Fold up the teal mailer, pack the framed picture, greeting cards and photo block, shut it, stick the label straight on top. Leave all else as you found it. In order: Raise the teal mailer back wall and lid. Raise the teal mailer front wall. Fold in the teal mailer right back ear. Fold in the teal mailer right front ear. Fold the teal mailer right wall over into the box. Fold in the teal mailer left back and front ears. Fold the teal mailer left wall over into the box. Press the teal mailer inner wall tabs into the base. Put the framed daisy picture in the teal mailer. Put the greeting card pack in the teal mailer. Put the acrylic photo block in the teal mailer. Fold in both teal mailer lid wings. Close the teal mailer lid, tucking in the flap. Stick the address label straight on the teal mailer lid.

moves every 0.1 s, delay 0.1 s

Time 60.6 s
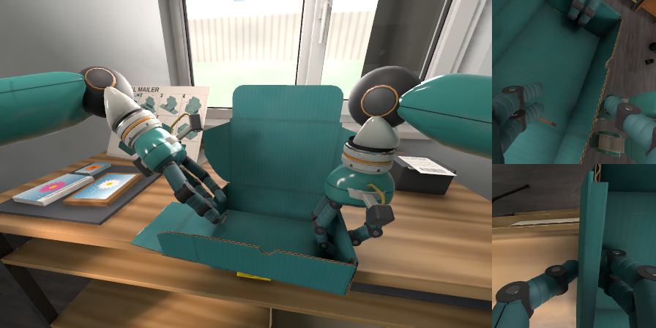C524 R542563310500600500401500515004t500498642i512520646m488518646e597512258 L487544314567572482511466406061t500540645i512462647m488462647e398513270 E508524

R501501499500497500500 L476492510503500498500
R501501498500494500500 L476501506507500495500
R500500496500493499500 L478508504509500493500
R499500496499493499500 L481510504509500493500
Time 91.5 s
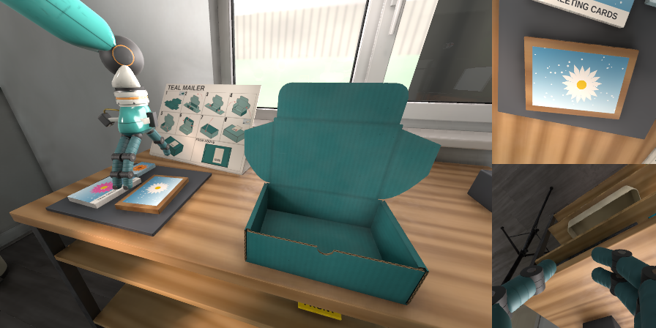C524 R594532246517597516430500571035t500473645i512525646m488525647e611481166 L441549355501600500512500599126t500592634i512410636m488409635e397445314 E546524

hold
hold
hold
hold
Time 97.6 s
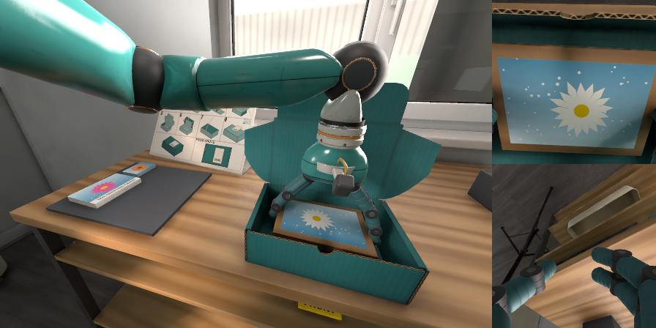C524 R594532246517597516430500571035t500473645i512525646m488525647e611481166 L535559315500600500405500530126t500583641i512419643m488419642e462502329 E546524

L500516500m500522508
L500508499
hold
hold
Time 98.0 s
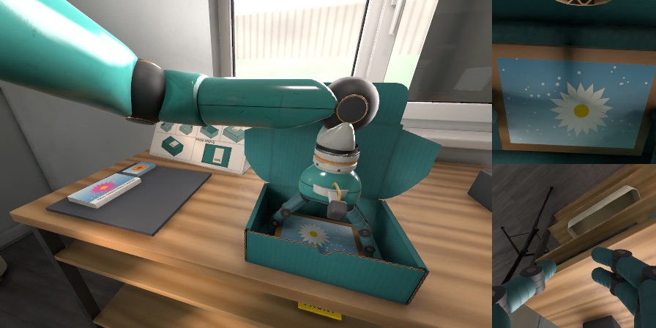C524 R594532246517597516430500571035t500473645i512525646m488525647e611481166 L535567315500600500404500530126t500583641i512419643m488419642e462505327 E546524

hold
Lt500487506i500511505m500511505
Lt500499500i500500501m500500501
Lt500501499i500499499m500499499
Lt500503498i500498498m500498498
Lt500504497i500497497m500497497
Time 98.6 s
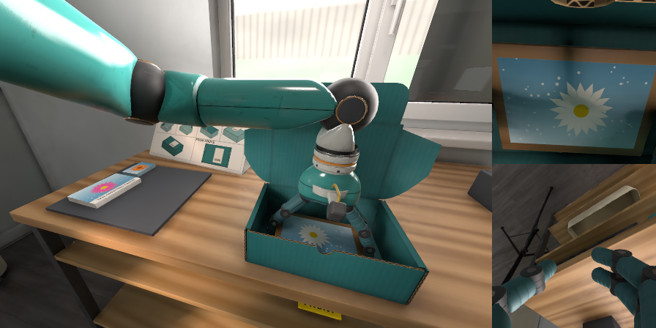C524 R594532246517597516430500571035t500473645i512525646m488525647e611481166 L535567315500600500404500530126t500584640i512417642m488417642e461506327 E546524

Lt500506495i500494495m500494495
Lt500504497i500495497m500495497
Li500497498m500497498
hold
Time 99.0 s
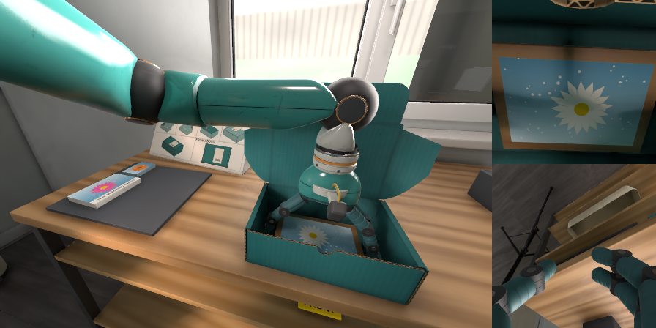C524 R594532246517597516430500571035t500473645i512525646m488525647e611481166 L535567315500600500404500530126t500589636i512413638m488413638e461505327 E546524

hold
Le501492503
Le503481508
L500500501e505473510
Lt500500501e506471509
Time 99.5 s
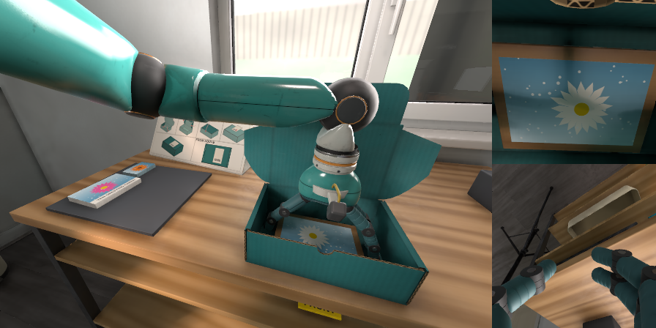C524 R594532246517597516430500571035t500473645i512525646m488525647e611481166 L535567315500600500405500530126t500590636i512412637m488412637e462502329 E546524

Le507471508
L499500500e508472507
L499501500e509472505
Le510471503
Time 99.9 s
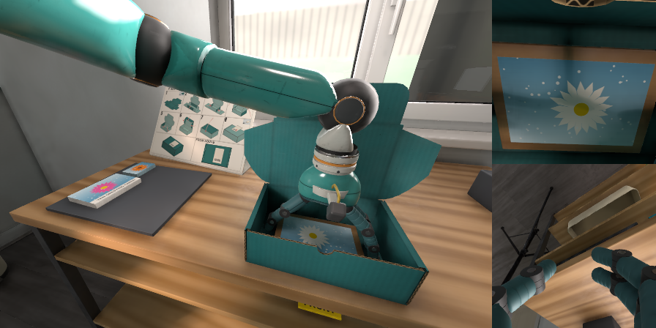C524 R594532246517597516430500571035t500473645i512525646m488525647e611481166 L535567315500600500405500530126t500590636i512412637m488412637e465490332 E546524

L500499501e511472501
L499501500500499501500e512474501
L499499501e512474500
L499488500500500500500e504479500
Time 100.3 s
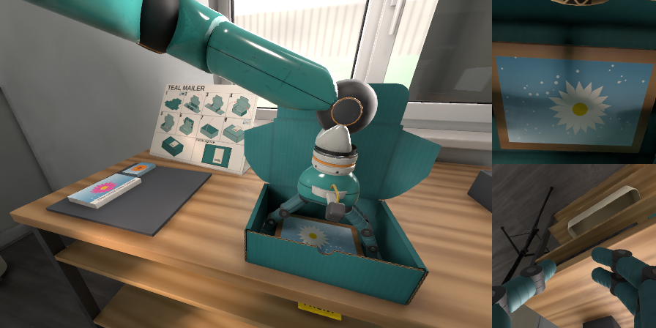C524 R594532246517597516430500571035t500473645i512525646m488525647e611481166 L535567315500600500404500529126t500590637i512412637m488412637e470478333 E546524

L500470500
L499460498
L499460497
L499459496
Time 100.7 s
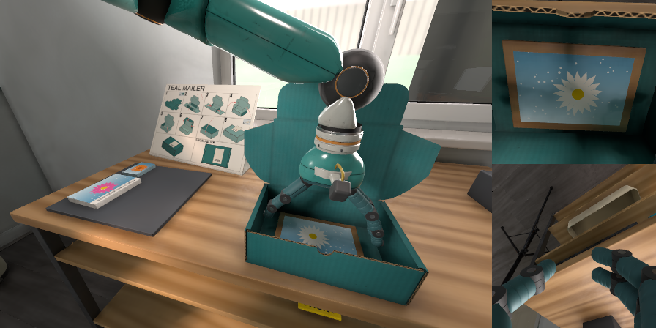C524 R594532246517597516430500571035t500473645i512525646m488525647e611482166 L535559315501600500404500529126t500590637i512412637m488412637e469469334 E546524

L498460495
L481472501500506501500
L457490512500515501500e458487506
L441502518499520500500e443490506
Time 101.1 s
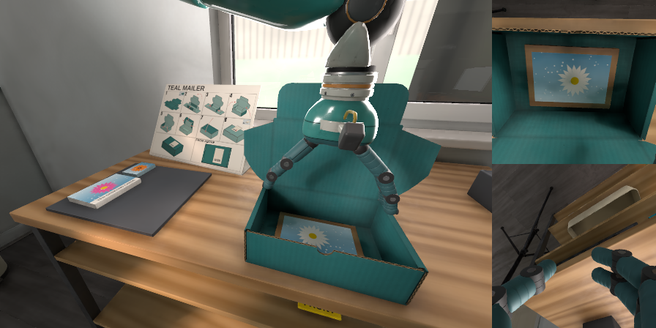C524 R594533246517597516430500571035t500473645i512525646m488525647e610482166 L531541314500600501405500532126t500590637i512412637m488412637e463460335 E546524

L438504520499522500500
L439505519499522500500
L440503520499521500500
L440504520499521501500
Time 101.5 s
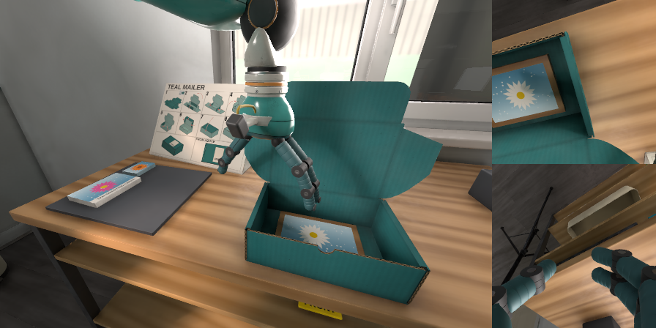C524 R594532246517597516430500571035t500473645i512525646m488525647e611481166 L506541322501600500420500560126t500590637i512412637m488412637e438456335 E546524

L440504521500521501500
L441504521500521500500
L440503522500522500500
L440503522499522500500
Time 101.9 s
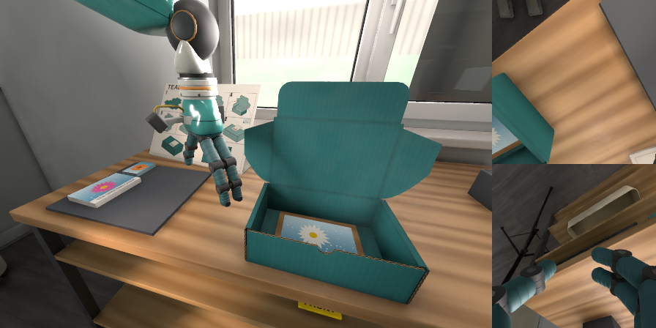C524 R594532246517597516430500571035t500473645i512525646m488525647e611481166 L480543331500600500442500582126t500590637i512412637m488412637e413452327 E546524

L441504522499521500500
L441504523500521500500
L442504523500522500500
L441504523500522500500
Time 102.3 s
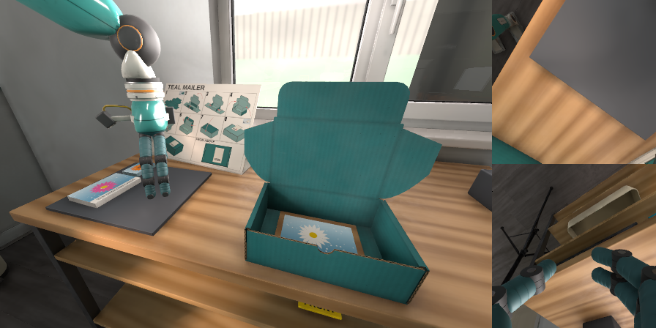C524 R594532246517597516430500571035t500473645i512525646m488525647e611481166 L454545341501600500471500596126t500590637i512412637m488412637e396447314 E546524

L441504524500522500500e482494479
L441503524500522500500
L442503524500522500500
L453503518500517501500
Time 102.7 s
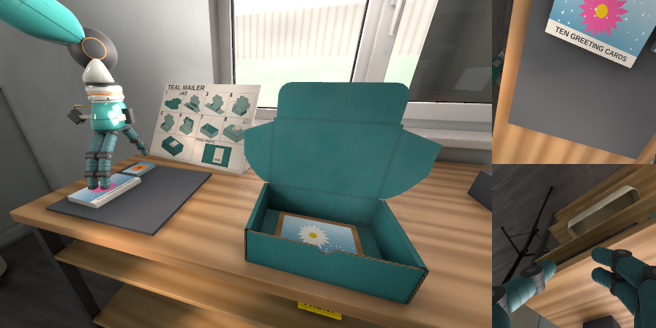C524 R594532246517597516430500571035t500473645i512525646m488525647e611481166 L429546351501600500502500600126t500590637i512412637m488412637e388444305 E546524

L473502511501511500500
L484501507501507500500
L486500506500505500500
L486501506500505500500
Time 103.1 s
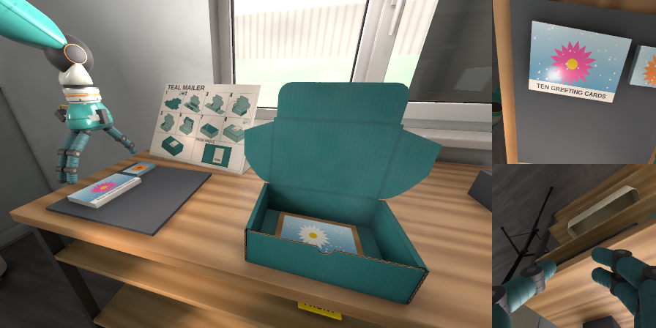C524 R594532246517597516430500571035t500473645i512525646m488525647e611481166 L415547356500600500520500598126t500590637i512412637m488412637e387444303 E546524

L486501506500505500500
L486500506500505500500e496505498
L486500506500505501500e491512494
L489501505500505500500e491513494
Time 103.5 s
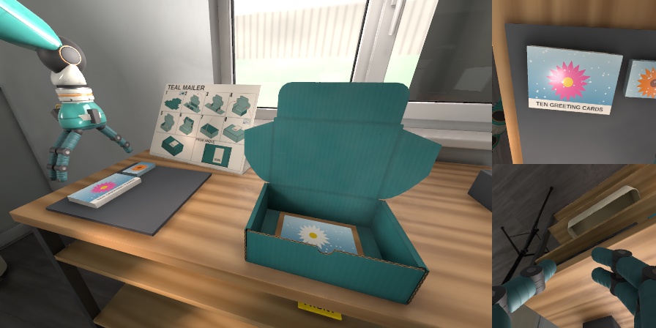C524 R594532246517597516430500571035t500473645i512525646m488525647e611481166 L409548358500600500527500596126t500590637i512412637m488412637e386445303 E546524

hold
hold
hold
hold
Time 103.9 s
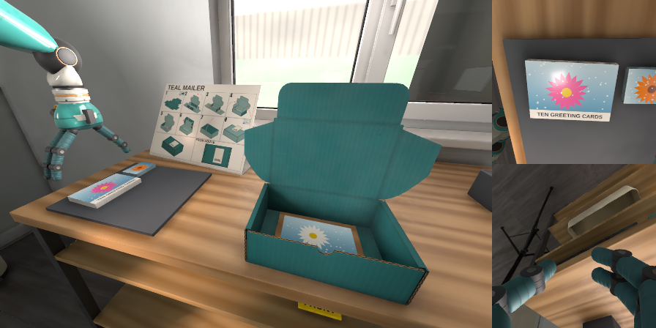C524 R594532246517597516430500571035t500473645i512525646m488525647e611481166 L405548360501600500532500595126t500590637i512412637m488412637e384448302 E546524

L509511495t500492505i500505504m500505504
L518522490
L522526489i500505504m500505504
L521525489i500502501m500502501
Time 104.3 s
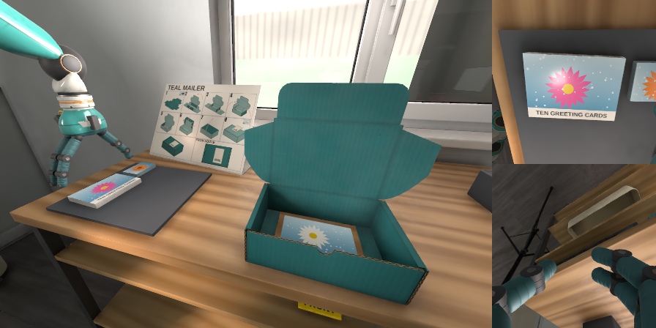C524 R594532246517597516430500571035t500473645i512525646m488525647e611481166 L409553358500600500532500595126t500585640i512414640m488414640e386448304 E546524

L513521493t500493503i500505502m500505502
L504516497t500499500i500503501m500503501
L500513500
L500511500t500503499
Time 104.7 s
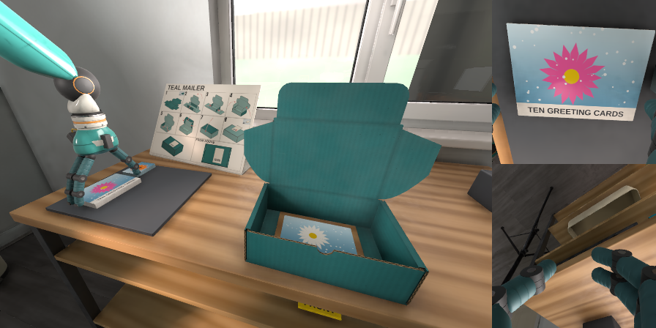C524 R594532246517597516430500571035t500473645i512525646m488525647e611481166 L414562355500600500532500595126t500579643i512419642m488419642e391449310 E546524

L500507500
hold
hold
hold
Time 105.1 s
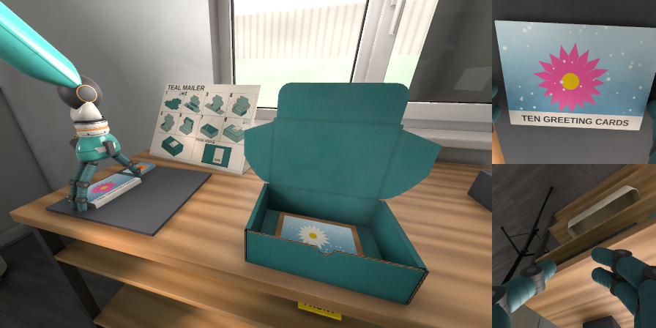C524 R594532246517597516430500571035t500473645i512525646m488525647e611481166 L414565355501600500532500595126t500582642i512419642m488419642e393450312 E546524

hold
L500500500t500494503i500502502m500502502
Lt500487504i500510505m500510505
Li500510504m500510504
Li500511503m500511503
Lt500503499i500511501m500512501
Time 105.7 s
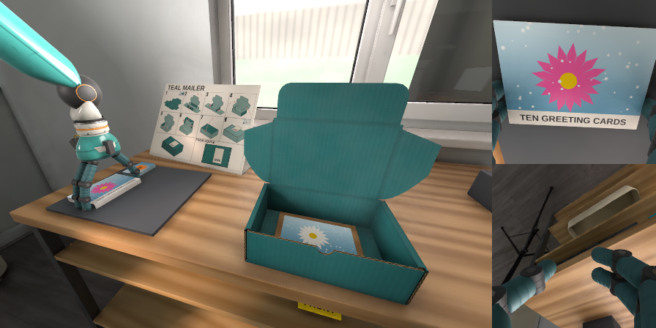C524 R594532246517597516430500571035t500473645i512525646m488525647e611481166 L415565355501600500532500595126t500574644i512426646m488426646e392450312 E546524

Lt500503500i500504502m500504502
L500501500500500501500t500490504i500509503m500509503
Lt500475507i500515504m500514504
Lt500472507i500519504m500518504
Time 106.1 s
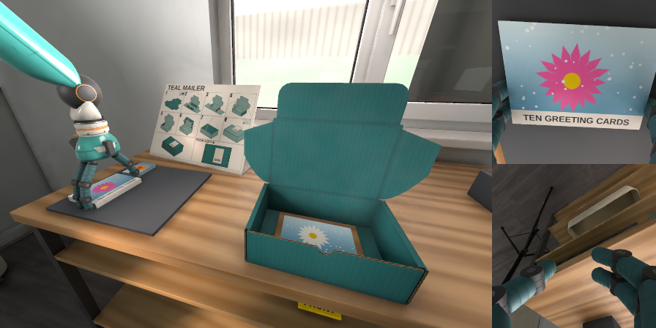C524 R594532246517597516430500571035t500473645i512525646m488525647e611481166 L414565355500600500532500595126t500576644i512432647m488432647e392450312 E546524

Lt500469507i500523503m500523503
Lt500470507i500524502m500525502
hold
Lm500523503
hold
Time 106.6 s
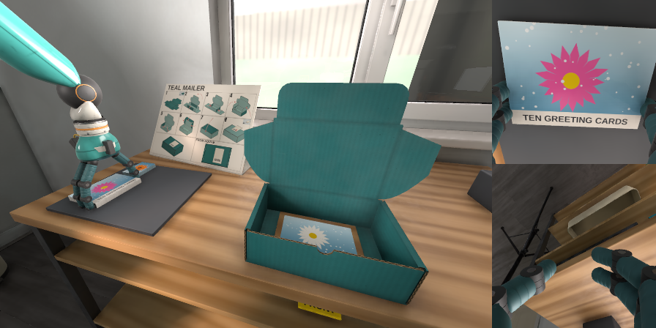C524 R594532246517597516430500571035t500473645i512525646m488525647e611481166 L414564355500600501532499595123t500574645i512433647m488433647e392450312 E546524

hold
L500496500
L500490500
L501482500
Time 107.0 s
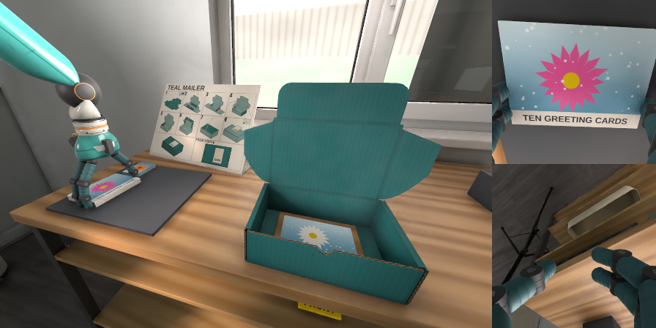C524 R594532246517597516430500571035t500473645i512525646m488525647e611481166 L414564355500600501532499595123t500574646i512433646m488433647e392449311 E546524

L504477497499498500500
L520478487500492500500
L538483477500485500500
L548486471500481500500
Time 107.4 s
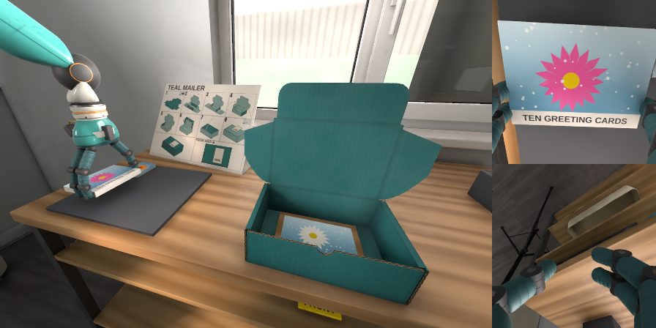C524 R594532246517597516430500571035t500473645i512525646m488525647e611481166 L420555351500600500524500597123t500574646i512433646m488433647e388448306 E546524

L549487470500480501500
L550487469500480501500
L549488470500480500500
L549489471500480500500
